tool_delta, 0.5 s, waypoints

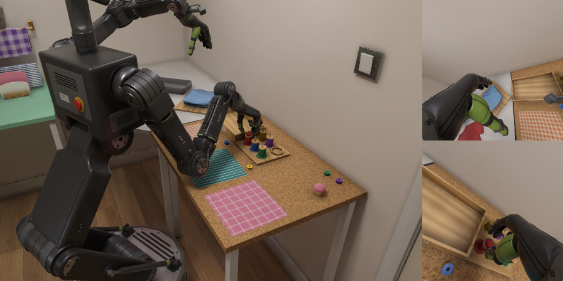R 143 656 1151, 3 100 -3, 94 -2 35, 33, tips 15 23 125, 24 71 126, 6 71 126, -10 40 66, -21 39 60. L -49 365 1304, 0 100 0, -62 0 -79, 96, tips 15 12 123, 21 -106 124, 4 -106 125, -13 -107 122, -28 -104 102. Base. Camera 731, -1 52 85, 100 1 0

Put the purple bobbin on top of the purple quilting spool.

R498501472500500500499t500500500i500501500m500500500r500500500l501500499 L500500500500500500500 B500500500
